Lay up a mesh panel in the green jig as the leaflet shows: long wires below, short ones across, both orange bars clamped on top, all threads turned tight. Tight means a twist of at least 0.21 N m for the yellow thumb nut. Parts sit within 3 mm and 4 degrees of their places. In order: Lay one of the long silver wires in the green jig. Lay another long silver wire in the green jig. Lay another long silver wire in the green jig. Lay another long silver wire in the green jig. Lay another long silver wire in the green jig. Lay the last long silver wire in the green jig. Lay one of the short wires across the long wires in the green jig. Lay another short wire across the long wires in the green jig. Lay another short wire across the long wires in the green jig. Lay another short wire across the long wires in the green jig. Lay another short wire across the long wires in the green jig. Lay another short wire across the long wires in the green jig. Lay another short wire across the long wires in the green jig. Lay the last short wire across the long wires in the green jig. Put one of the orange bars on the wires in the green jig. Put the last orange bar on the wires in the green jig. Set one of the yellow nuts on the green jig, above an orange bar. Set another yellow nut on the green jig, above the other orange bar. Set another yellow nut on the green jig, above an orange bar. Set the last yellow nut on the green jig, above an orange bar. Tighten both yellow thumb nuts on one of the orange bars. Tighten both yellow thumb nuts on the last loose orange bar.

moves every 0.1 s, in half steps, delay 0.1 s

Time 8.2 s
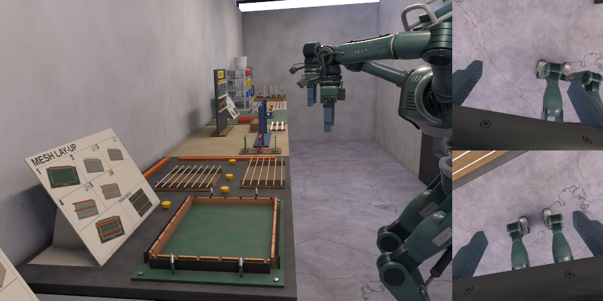C513 R589540630500600500534500594110e648498675 L580550530500600500533500594110e633491477

hold
R500506500 L500506500
R500520500e500518500 L500520500e500518500
R500536500e500536500 L500536500e500536500
R500540500e500542500 L500540500e500544500
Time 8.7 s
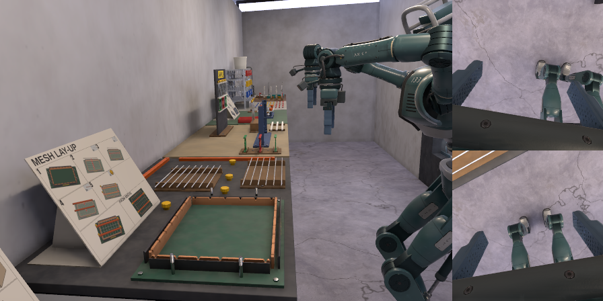C513 R589544630500600500534500594110e648502675 L580554530500600500533500594110e633495477

R500532500e500536498 L500532500e500536500
R500520500e500522498 L500520500e500522500
hold
hold
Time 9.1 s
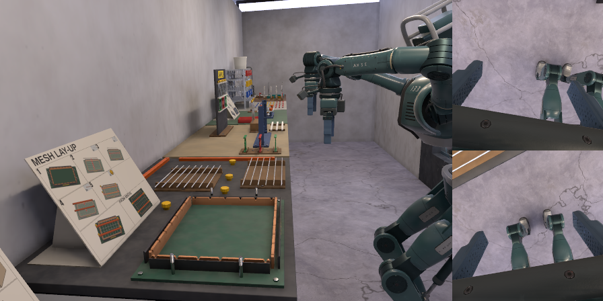C513 R589549630500600500534500594110e648507675 L580559530500600500533500594110e633501477

hold
hold
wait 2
L501500496
L500502490502498500500
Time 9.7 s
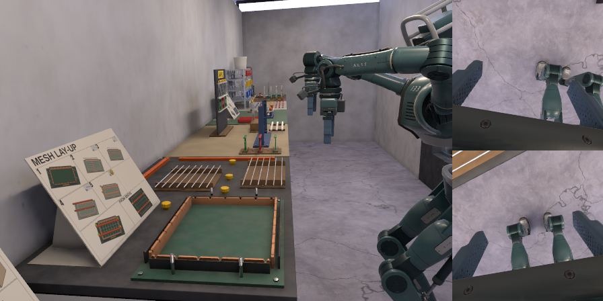C513 R589549630500600500534500594110e648507675 L580559530500600500533500594110e633501477

L499502485506496499500
L500504482508494500500e515516481
L503506478508492500500e520518478
L504510476511492498500e520526474
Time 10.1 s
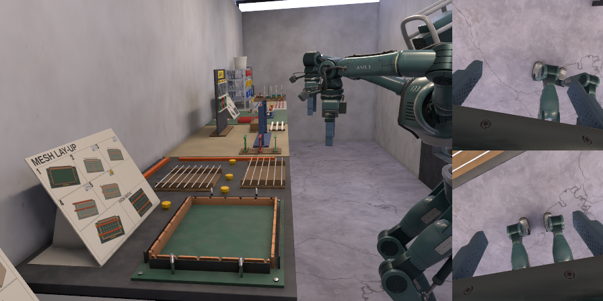C513 R589549630500600500534500594110e648507675 L580560526500600504530496595110e635503474

L504514474515492499500e521536470
L505518477517492498500e522544468
L507522481517492498500e522552468
L507526487519494496500e519558472
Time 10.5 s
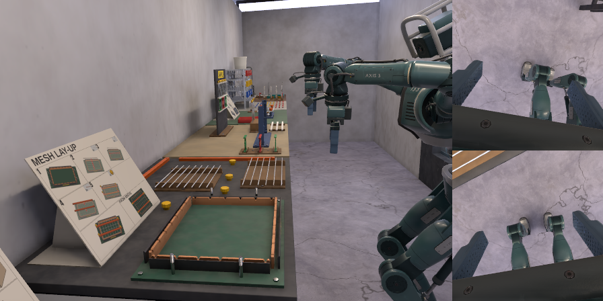C513 R589549630500600500534501594110e648507675 L581564521501598517523483596110e640514466

L509532496522496495500e514568475
L508536508526498496500e509576479
L509538523526502496500e503578486
L509538541528508494500e494582499
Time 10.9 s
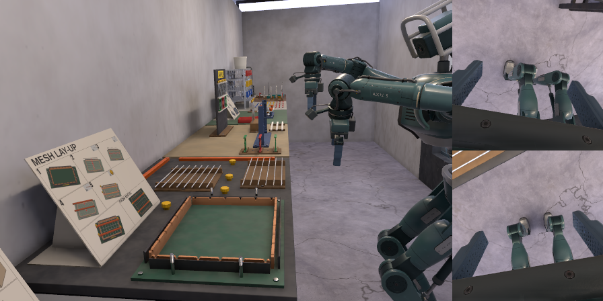C513 R589549630500600500534501594110e648507675 L583571522504593535521465591110e643530461

L509536558528512494500e483588504
L510534572528516494500e474586514
L510524591527522498500e461582528
L512516606527526498500e452580540
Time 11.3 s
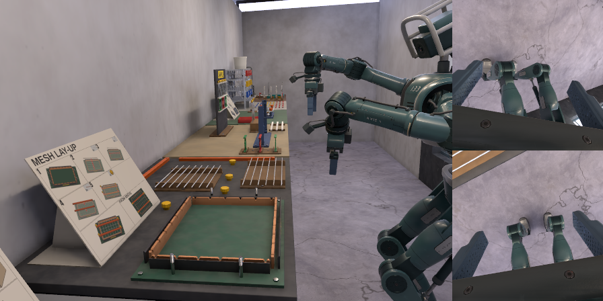C513 R589549630500600500534500594110e648507675 L585578538512584553530446579110e637548465

L517506619527530500500e443572552
L526496627524536504500e436558563
L534488633519540507500e429544574
L543478633517542508500e425528585
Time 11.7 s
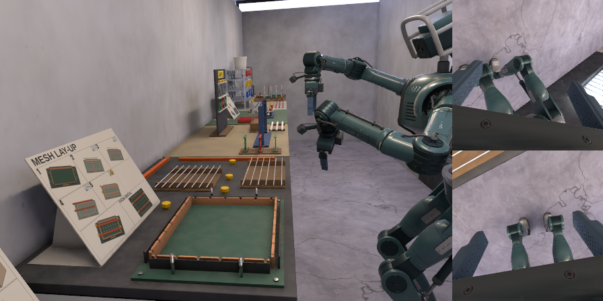C513 R589549630500600500534500594110e648507675 L590578565526574562549435558110e623561478

L551472631514546511500e426514589
L561468625509548514500e426496596
L568468614504546517500e432480599
L574470604501546521500e439468601
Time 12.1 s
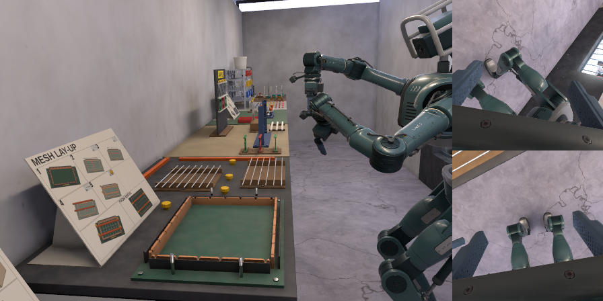C513 R589549630500600500534500594110e648507675 L603571593540574554572438532110e607561499

L579474593498546524500e446452598
L580480578494546527500e455442596
L575486565492542527500e466438593
L570492551489540528500e476432593
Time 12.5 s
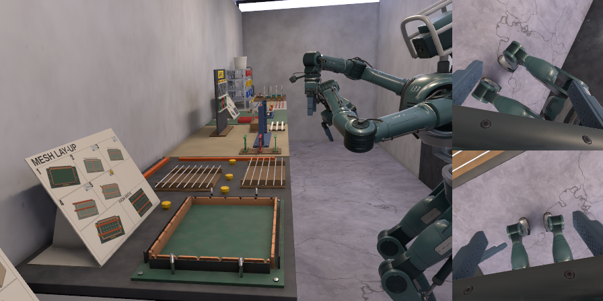C513 R589549630500600500534500594110e648507675 L620567610540584537589455506110e597549520

L565500540487538530500e485430583
L557506530487534530500e494430579
L548510524487530530500e502434572
L540514515487526530500e508432563
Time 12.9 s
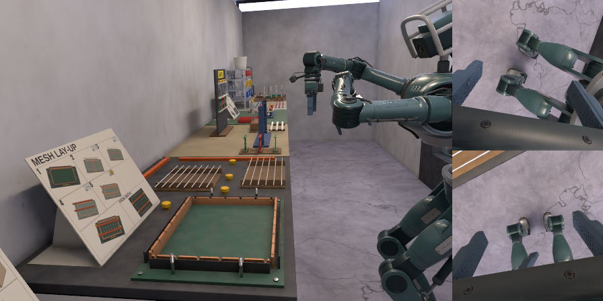C513 R589549630500600500534500594110e648507675 L633568618527594519596475485110e595534538

L531516509485522527500e511440556
L523514505486518523500e515448551
L516514504489516522500e517452543
L510512500491514521500e515460532
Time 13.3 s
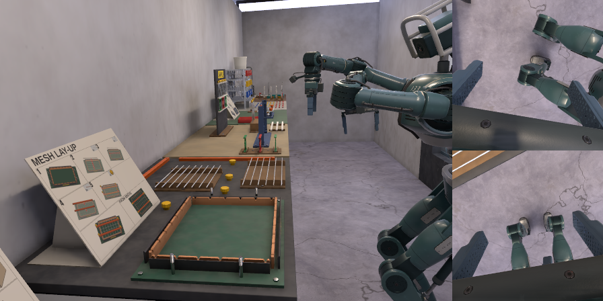C513 R589549630500600500534500594110e648507675 L638571619510599506596492473110e598522549

L508510500492510517500e514464526
L504508499493508513500e511476521
L502506499494506507500e509484514
L500504498497502503500
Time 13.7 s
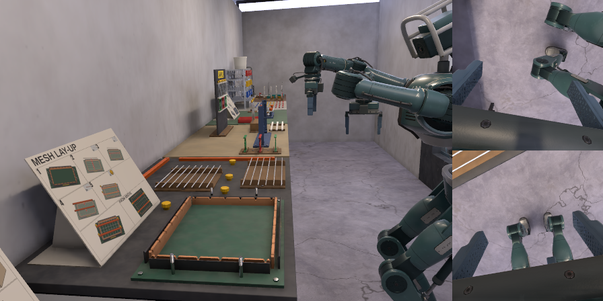C513 R589549630500600500534500594110e648507675 L639573619501600500594499466110e600517554

L500500500
hold
hold
L500500500500500500460
L500500500500502500460
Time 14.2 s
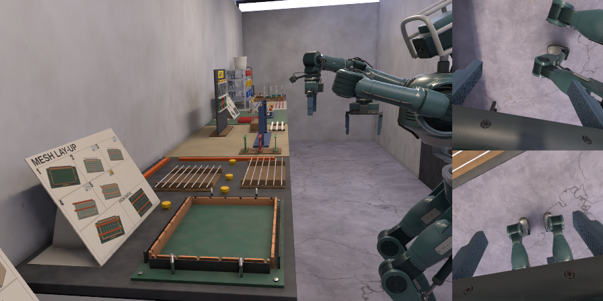C513 R589549630500600500534500594110e648507675 L639573619500600500594500467110e601516554

L500500500500502500460
L500500500500500500460
L500500500500500500460
L500500500500500500463
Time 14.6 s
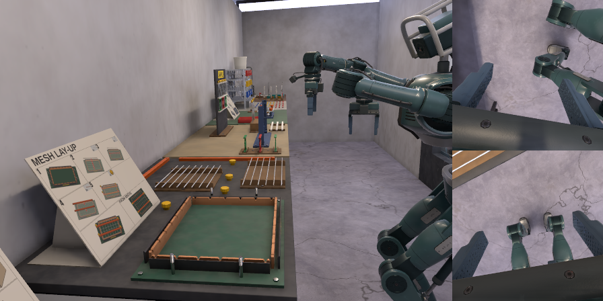C513 R589549630500600500534500594110e648507675 L639573619500600500594500466076e601516554

hold
hold
hold
hold
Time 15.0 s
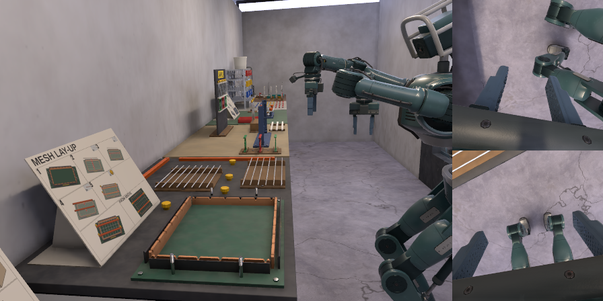C513 R589549630500600500534500594110e648507675 L639573619500600500594500466045e601516554

hold
B503501501
B510502504
B521504507
L498502501 B533507511
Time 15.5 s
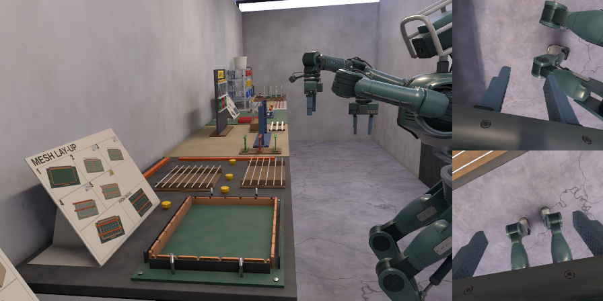C513 R586549629499600500533501594110e643507675 L636573619500600500594500467044e597516553

B543510515
B551511518
B558513520
B561514521
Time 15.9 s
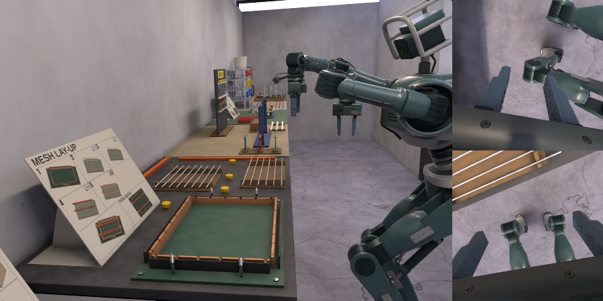C513 R564549626499600500529500596110e616507674 L615573618500600500596500471044e577516551

B563514522
B563514522
B563514522
B559514520
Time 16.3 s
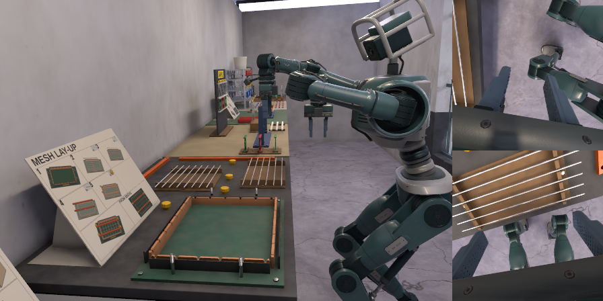C513 R533549620500600500523500597110e582507671 L585573615500600500597500477044e551516545

B553512518
B545510516
B536508513
B526506509
